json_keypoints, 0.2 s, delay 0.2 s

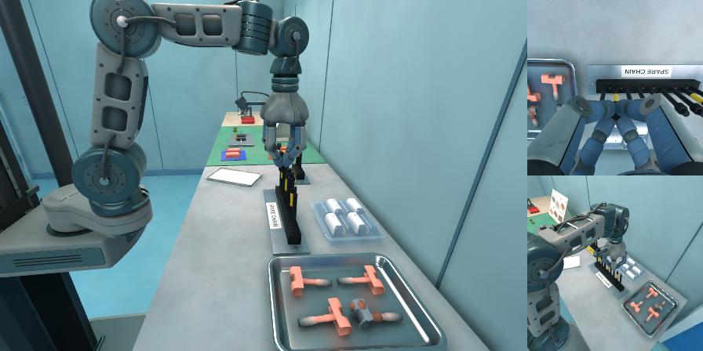R 562 -26 228, 0 1 -100, 74 67 0, 5, tips 0 -11 158, 12 0 157, 0 14 158, -12 0 157. Base. Camera 446 -592 435, 11 91 -40, 99 -12 0
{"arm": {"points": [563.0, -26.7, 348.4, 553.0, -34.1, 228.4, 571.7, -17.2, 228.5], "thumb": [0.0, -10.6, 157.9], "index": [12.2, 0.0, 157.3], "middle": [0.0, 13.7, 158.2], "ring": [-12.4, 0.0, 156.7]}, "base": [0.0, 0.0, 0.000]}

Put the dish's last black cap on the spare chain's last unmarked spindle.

{"arm": {"points": [590.9, -56.5, 325.6, 583.5, -62.8, 205.6, 598.3, -49.4, 205.6], "thumb": [0.0, 2.2, 151.0], "index": [-5.7, 0.0, 146.9], "middle": [0.0, -6.2, 147.1], "ring": [4.3, 0.0, 147.0]}}
